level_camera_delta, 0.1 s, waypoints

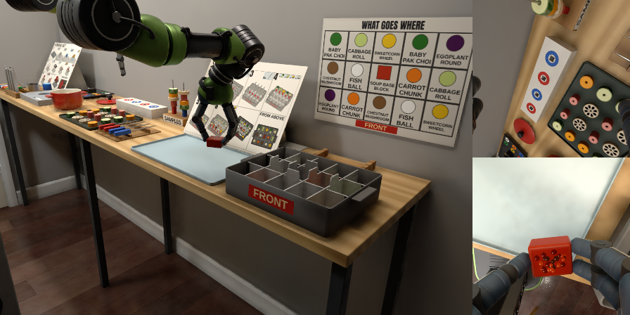R -49 264 870, 0 100 0, 95 0 -30, 36, tips 0 -27 146, 12 26 147, -12 27 147. L -389 117 1382, 17 84 51, -36 54 -76, 126, tips 0 75 145, 12 -74 147, -12 -74 147. Base. Camera 369, 0 35 94, 100 -1 0

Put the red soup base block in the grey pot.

R521491487500526500486t500506499i500494499m500497500 L501500500499500500500 B500500500
